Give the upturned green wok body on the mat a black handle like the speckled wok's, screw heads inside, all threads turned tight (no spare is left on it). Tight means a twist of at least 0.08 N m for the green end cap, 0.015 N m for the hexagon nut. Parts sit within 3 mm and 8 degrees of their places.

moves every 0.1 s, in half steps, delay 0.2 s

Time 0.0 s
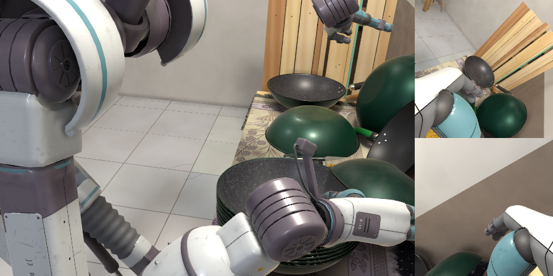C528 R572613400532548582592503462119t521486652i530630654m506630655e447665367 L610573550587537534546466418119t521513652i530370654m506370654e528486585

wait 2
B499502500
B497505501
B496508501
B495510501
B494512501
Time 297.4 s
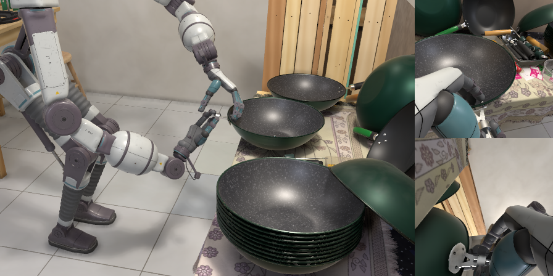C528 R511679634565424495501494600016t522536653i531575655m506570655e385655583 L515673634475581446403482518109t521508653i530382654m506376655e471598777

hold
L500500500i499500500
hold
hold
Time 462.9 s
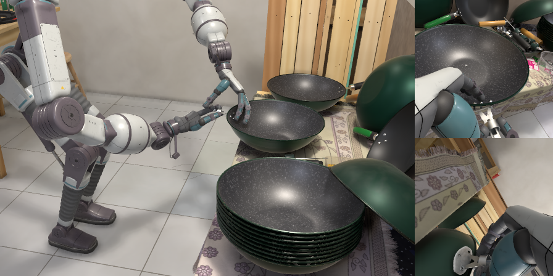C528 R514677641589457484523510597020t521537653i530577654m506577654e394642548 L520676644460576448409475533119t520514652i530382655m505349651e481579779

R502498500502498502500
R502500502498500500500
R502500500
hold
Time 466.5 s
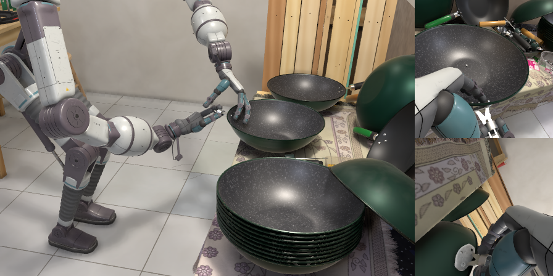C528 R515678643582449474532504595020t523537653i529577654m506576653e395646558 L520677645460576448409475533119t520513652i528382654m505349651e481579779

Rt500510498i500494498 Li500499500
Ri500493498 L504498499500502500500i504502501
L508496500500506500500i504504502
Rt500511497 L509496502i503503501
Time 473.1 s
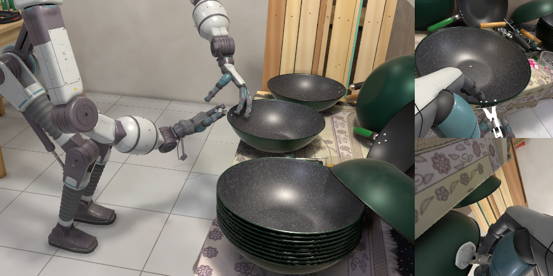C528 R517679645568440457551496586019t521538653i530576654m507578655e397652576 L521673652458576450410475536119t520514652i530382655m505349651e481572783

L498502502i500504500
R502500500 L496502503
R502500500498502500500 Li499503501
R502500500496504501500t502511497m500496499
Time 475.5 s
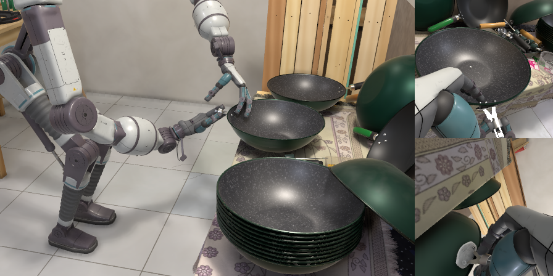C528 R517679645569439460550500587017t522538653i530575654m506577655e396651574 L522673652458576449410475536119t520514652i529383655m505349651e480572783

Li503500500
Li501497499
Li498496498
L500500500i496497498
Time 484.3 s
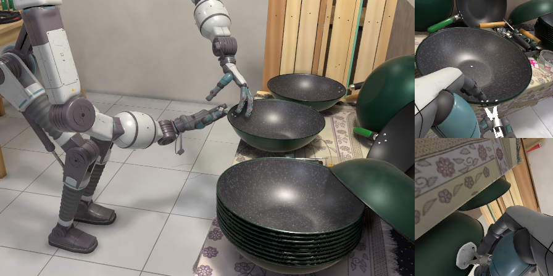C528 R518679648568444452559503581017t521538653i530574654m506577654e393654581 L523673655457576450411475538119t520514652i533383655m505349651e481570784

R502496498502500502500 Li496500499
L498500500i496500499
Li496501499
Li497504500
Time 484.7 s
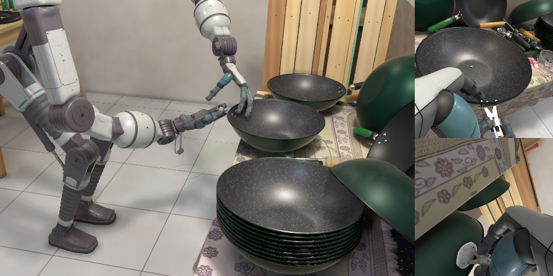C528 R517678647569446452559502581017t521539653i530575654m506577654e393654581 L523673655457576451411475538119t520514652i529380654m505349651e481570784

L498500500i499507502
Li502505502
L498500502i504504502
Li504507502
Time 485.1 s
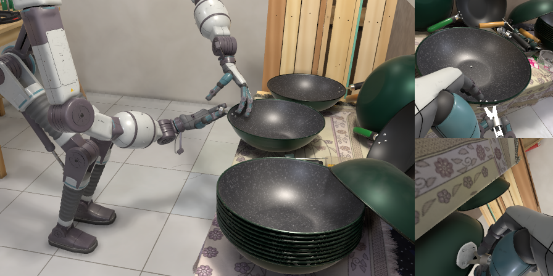C528 R517678647569446452559502581017t521539653i530575654m506577654e393654581 L523673655457576451411475539119t520514652i528380654m505349651e481570784

L498500500i503509501
Li501507501
Li498505500
Li496503500
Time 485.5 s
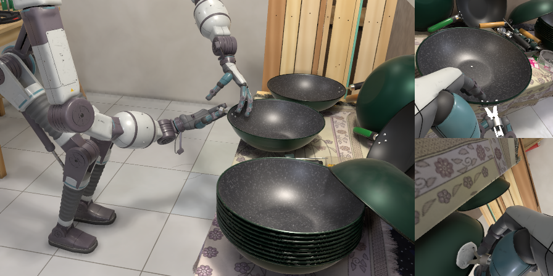C528 R518678647569446452559502581017t521539653i530575654m506577654e393654581 L523673655457576451411475538119t520514652i533383655m505349651e481570784

R502498498500498500500 L498500498i496502500
L500500498i496503500
R501500496498498500500 Li496503500
R500500498498498500500 L502500500
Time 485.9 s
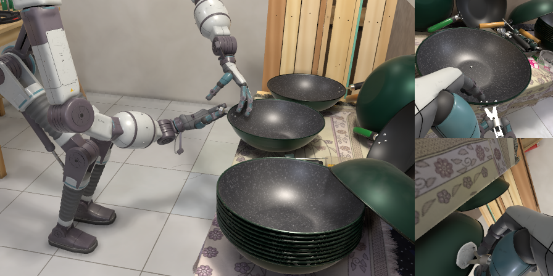C528 R517678647569446453558502582017t521539653i530575654m506577654e393653580 L523673655457576451411475538119t520513652i530382655m505349651e481570784

R500500498498498500500
R502500498500498498500 Li501502500
R500500498500498498500 L500500500500500500500i504501500
hold
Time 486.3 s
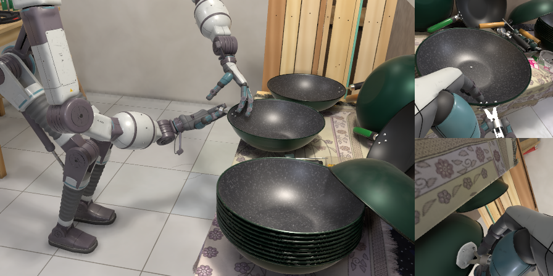C528 R517679647570445454556503583017t521539653i530575654m506577654e393653578 L523673654457576451411475539119t520514652i527383654m505349651e481570783

R500498498 Li504500501
Li503501501
Li501501501
Li498500500
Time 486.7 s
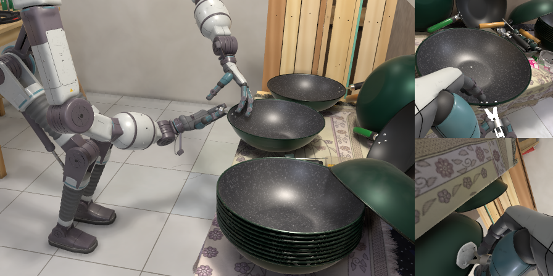C528 R517678647570445455556503583017t522539653i530575654m506577654e393653578 L523673654457576451411475538119t520514652i532383655m505349651e481570783

Li496499500e505494497
R500500500498500500500 L502500498i496498499
Li496498499
R500502500498502500500 Li499500499
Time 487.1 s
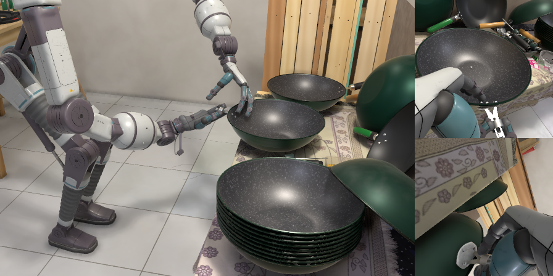C528 R517678647570445455556504583017t522539653i530575654m506577654e393653578 L523673654457576451411475539119t520513652i529382655m505349651e482569783

R500502502 Li501501500
hold
hold
L502502500i501500500
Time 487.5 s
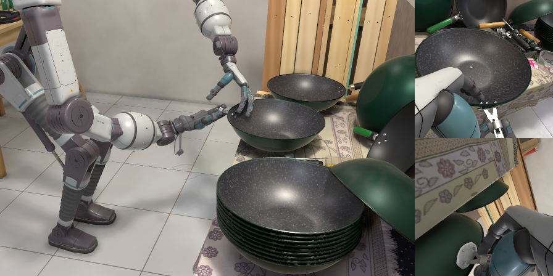C528 R517679647570444455557505582017t522539653i530575654m506577654e393653578 L523673654457576451411475539119t520514652i529382654m505349651e482569783

hold
L500500500
hold
hold
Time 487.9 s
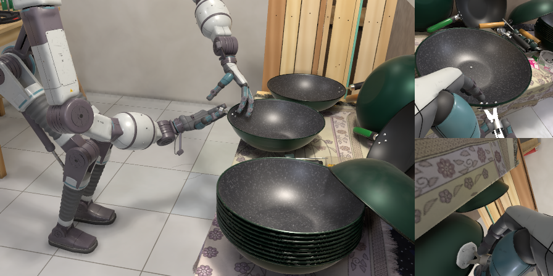C528 R517679647570444455557505582017t522539653i530575654m506577654e393653578 L523673654457576451411475539119t520514652i530382654m505349651e482569783

L498500500
hold
hold
L500498500
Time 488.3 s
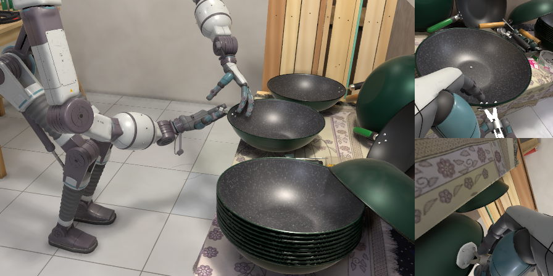C528 R517679647570444455557505582017t522539653i530575654m506577654e393653578 L523673654457576451411475538119t520514652i530382654m505349651e482569783

hold
L498498502
hold
L498500500
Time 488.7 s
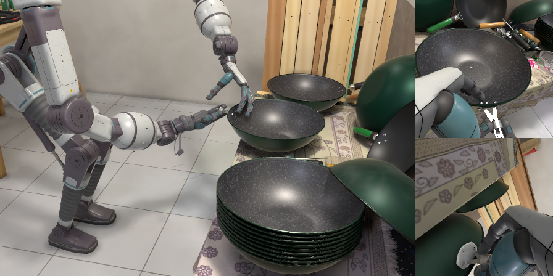C528 R517679647570444455557505582017t522539653i530575654m506577654e393653578 L523672654457576451411475538119t520514652i530382654m505349651e482569783

hold
L498502500
hold
hold
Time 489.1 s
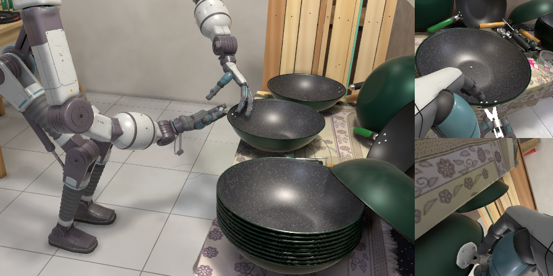C528 R517679647570444455557505582017t522539653i530575654m506577654e393653578 L523673655457576451411475538119t520514652i530382654m505349651e481569783

Li499501501
Rt499515496i499493497 Li499502501
hold
Li499503501
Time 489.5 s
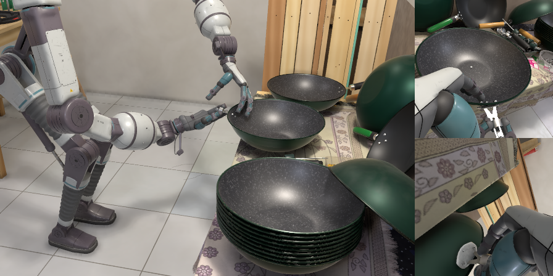C528 R517679647570444455557505582017t522539653i530575654m506577654e393653578 L523673655457576451411475539119t520514652i530382655m505349651e481569783

L500500500i500502500
Li500501500
L502498500i501497499
Li501496499
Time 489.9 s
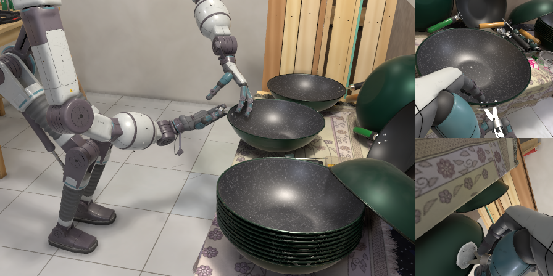C528 R517679647570444455557505582017t521539653i529575654m506577654e393653578 L523673655457576451411475538119t520514652i529383655m505349651e481569783

hold
R500500502498500500500 Li500501500
hold
hold
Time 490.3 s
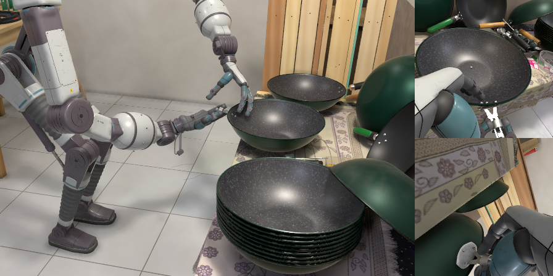C528 R517679647570444455557505582017t521539653i529575654m506577654e393653578 L523672655457576451411475538119t520514652i530380654m505349651e481569783

L500500502i500501500
L500502502
hold
L498502500
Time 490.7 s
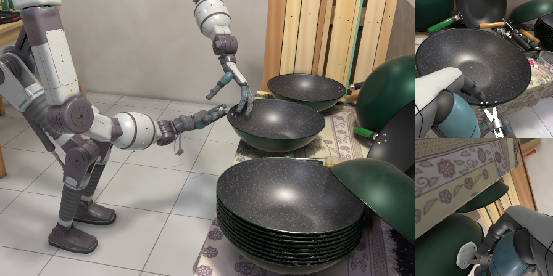C528 R517679647570444455557505582017t521539653i529575654m506577654e393653578 L523672655457576451411475538119t520514652i530382654m505349651e481569783

L498500500
L498500500
hold
hold
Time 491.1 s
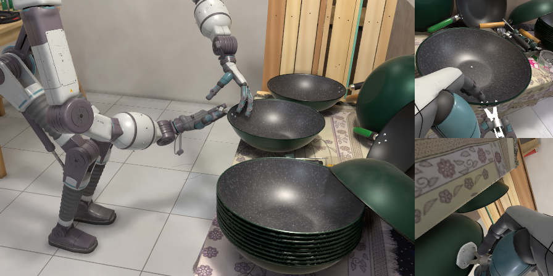C528 R517679647570444455557505582017t521539653i529575654m506577654e393653578 L523673655457576451411475539119t520514652i530382654m505349651e481569784

Li499501501
Li500501500
hold
hold
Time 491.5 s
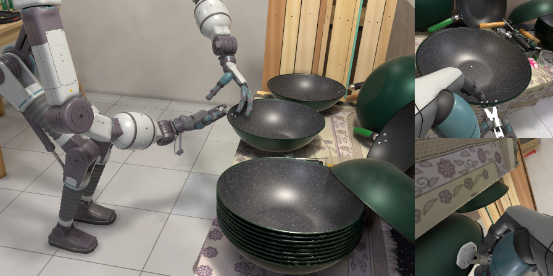C528 R517679647570444456557505582017t521539653i529575654m506577654e393653578 L523673655457576451411475539119t520514652i530382655m505349651e481569784

L498500500i500501500
R502500502500502500500 Li499501500
hold
R502498502502504500500 L498502502i499502501
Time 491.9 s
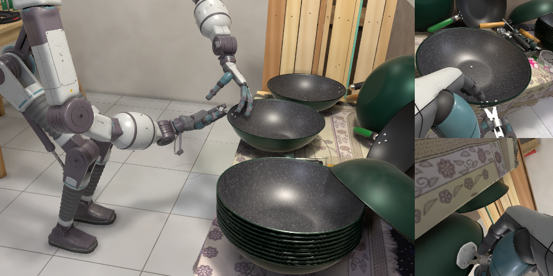C528 R518679647570444455557506582017t521539653i529575654m506577654e393653579 L523673655457576451411475538119t520514652i530382654m505349651e481569784

Li499503501
R502498502502504500500
R502498502502504500500 Li500505501
Li500506501
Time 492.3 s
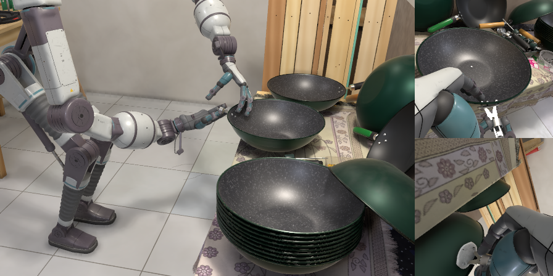C528 R518679647569445453559505581017t521538653i529575654m506577654e392654580 L523673655457576450411475539119t520514652i530381655m505349651e481569784

hold
hold
Li500504500
R502500500498502500500t502516496i500494499 Li500502500
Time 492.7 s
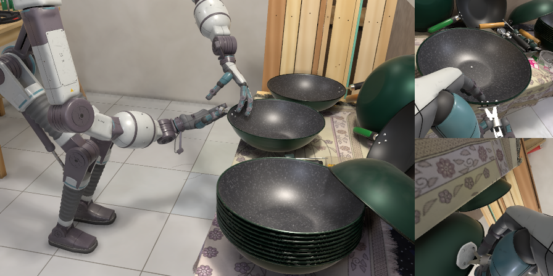C528 R518679648568445452560504580017t520538653i529575654m506577654e392654581 L523673655457576450411475538119t520514652i530383655m505349651e481569784

Li499501500
Li499501500
R502498498498500500500 Li498502500
hold
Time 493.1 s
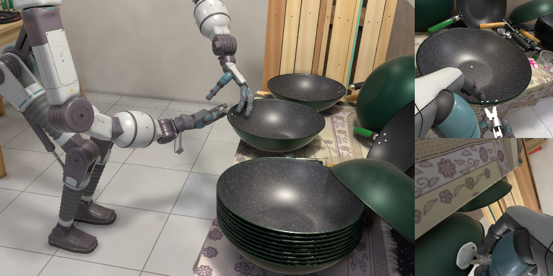C528 R518679648568445452560505580017t521539653i530575654m506577654e392654582 L523673655457576450411475539119t520514652i530381654m505349651e481569784

R502500498498502500500 Li498504500
R504500499498502500500 Li499505501
Li499506501
R502500500498502500500 Li500507501
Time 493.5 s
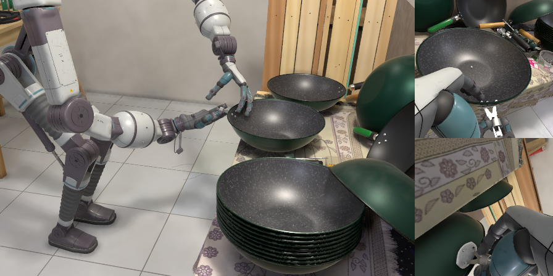C528 R518679648568444453561507579017t521539653i530575654m506577654e392654582 L523673655457576450411475539119t520514652i529381654m505349651e481569784

Li501507501
hold
hold
R502498498500498500500 L500500498i500504501
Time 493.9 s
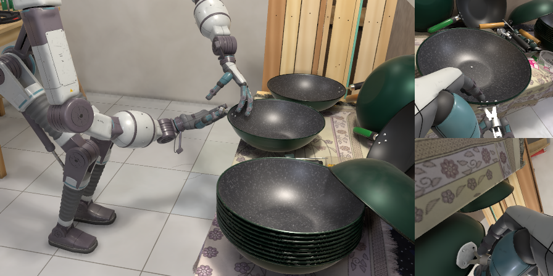C528 R518679648568444453561508579017t521539653i530575654m506577654e392654582 L523673655457576450411475539119t520514652i531383655m505349651e481569784

R502498498502498498500 Li499503501
R502498498504498497500 L502500498i498503501
L502500498i497502501
R500498498502496500500 L501500496i497502500
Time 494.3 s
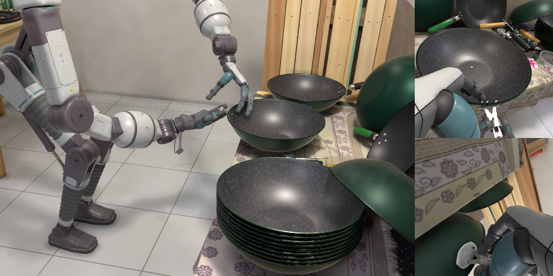C528 R518679648568444453560506580017t521539653i530575654m506577654e392654581 L523673655457576450411475538119t520514652i530383655m505349651e481569784

R500498498504496499500
Li500497499
Li503496499
Li505496499
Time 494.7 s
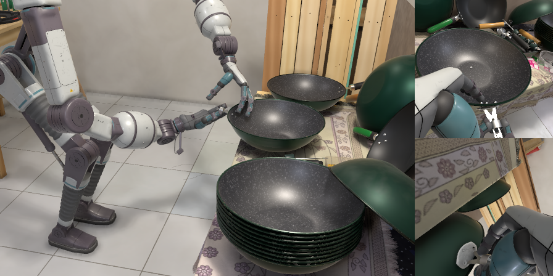C528 R518679647569445453559504581017t522539653i530575655m506577654e392654580 L523673654457576451411475538119t520513652i528382655m505349651e481569783

L502500500i504499500
Rt500515495i500493497 Li500502500
R500500500498500500500
L500500500i498503500
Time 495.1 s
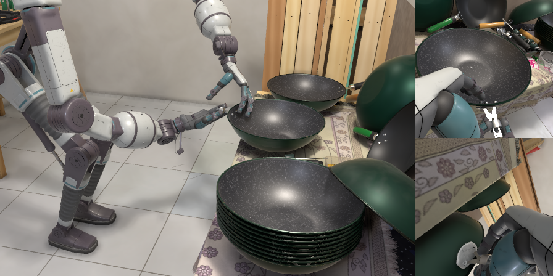C528 R518678647569445453559505581017t522539653i530575654m506577654e392654580 L523673654457576451411475539119t520514652i531380654m505349651e482569783

hold
hold
R500500498
R500500498502500500500
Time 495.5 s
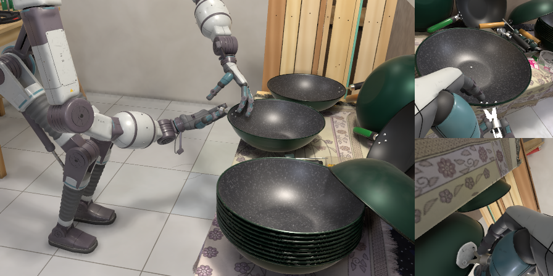C528 R518678647569445453559505581017t522539653i530575654m506577654e392654580 L523673654457576451411475539119t520514652i530382654m505349651e482569783

hold
hold
hold
R500498502502498500500
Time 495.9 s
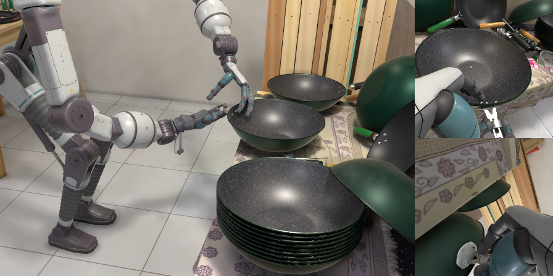C528 R518678647569445453559504581017t522539653i530575654m506577654e392654580 L523673654457576451411475539119t520514652i530382654m505349651e482569783

hold
R500500502500500500500
hold
R500500500498502500500
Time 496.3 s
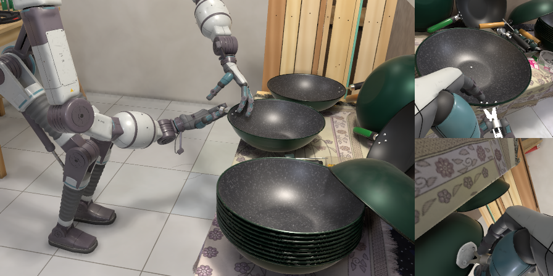C528 R518678647569445453558504581017t522539653i530575654m506577654e393654580 L523673654457576451411475539119t520514652i530382654m505349651e482569783

R500500500
hold
R500502500498500500500
hold
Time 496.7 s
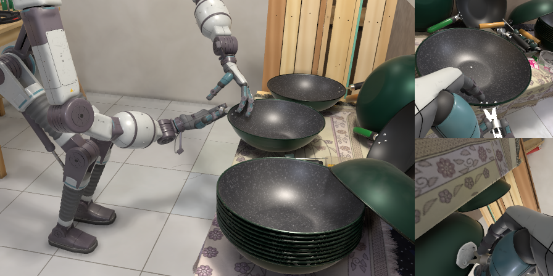C528 R518678648569445453559505581017t522539653i530575654m506577654e392654580 L523673654457576451411475539119t520514652i530382654m505349651e482569783

hold
hold
hold
R500500498
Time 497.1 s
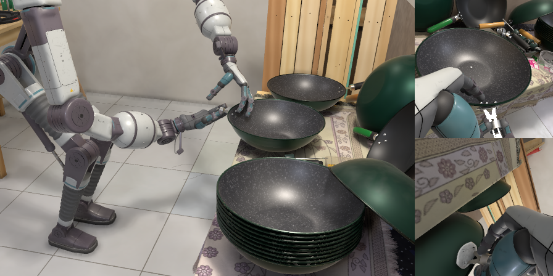C528 R518679647569445454559505581017t522539653i530575654m506577654e392654580 L523673654457576451411475538119t520514652i530382654m505349651e482569783

hold
hold
hold
R500498498502500500500
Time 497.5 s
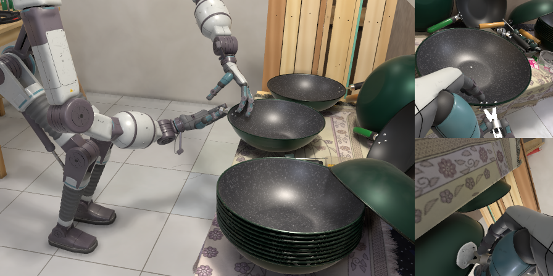C528 R518679647569445454559505581017t522539653i530575654m506577654e392654580 L523673654457576451411475538119t520514652i530382654m505349651e482569783

hold
hold
R500500500502498500500t499515496i499493498
hold
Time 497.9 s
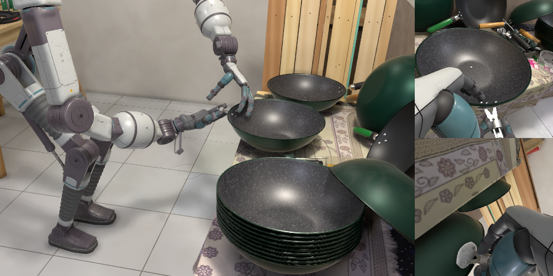C528 R518678647569445453559505581017t522539653i530575654m506577654e392654580 L523673654457576451411475539119t520514652i530382654m505349651e482569783

R500498500
hold
R500500502
hold
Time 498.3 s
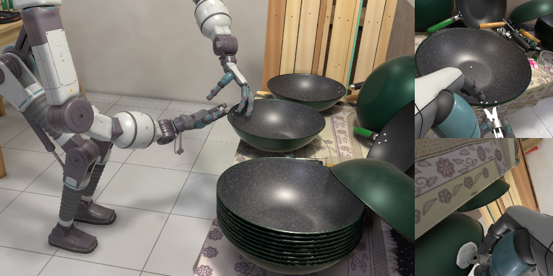C528 R518678647569445453558504581017t521539653i530575654m506577654e392654579 L523673654457576451411475539119t520514652i530382654m505349651e482569783

hold
hold
R500500500498502500500
hold
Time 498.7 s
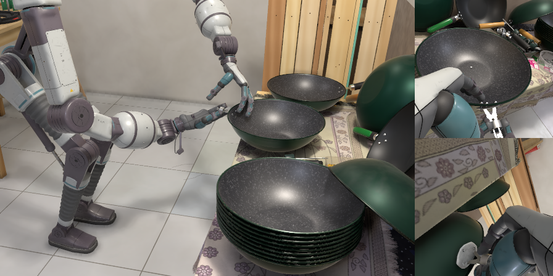C528 R518678647569445453558504581017t521539653i530575654m506577654e392654580 L523673654457576451411475539119t520514652i530382654m505349651e482569783

hold
hold
hold
L498500500
